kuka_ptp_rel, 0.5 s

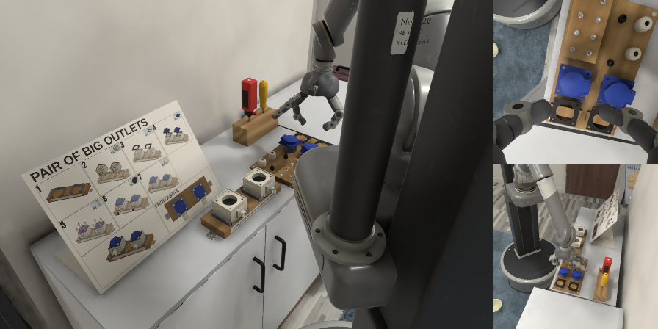R joints 12 45 14 98 -21 48 -64, 623 24 127, -8 6 -100, 56 83 0, 55, tips 0 -41 164, 30 124 157, 0 38 166, -30 124 158. Torso joints 780. Base. Camera -335 336 674, 81 -8 -58, -10 -99 -1

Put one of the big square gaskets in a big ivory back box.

PTP_REL {A1 1.75, A2 10.77, A3 -2.53, A4 -12.03, A5 1.30, A6 1.44, A7 2.42}
GRIP(56.1)
SET_ring({ring_x 0.0, ring_y -1.1, ring_z 0.8})
